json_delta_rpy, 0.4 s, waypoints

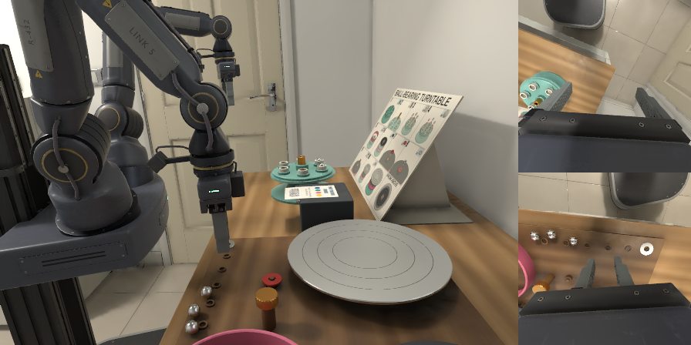R 302 -337 74, 0 1 -100, 10 99 1, 33. L 402 263 267, 0 0 -100, 0 100 0, 110. Base. Camera 282 -843 329, 17 95 -28, 98 -20 -8

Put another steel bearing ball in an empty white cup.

{"right": {"position": {"x": -36.9, "y": -55.8, "z": -21.1}, "rotation": {"roll": -0.3, "pitch": 0.2, "yaw": 0.0}}, "base": {"forward": -0.1, "left": -0.1, "turn_left": 0.0}}
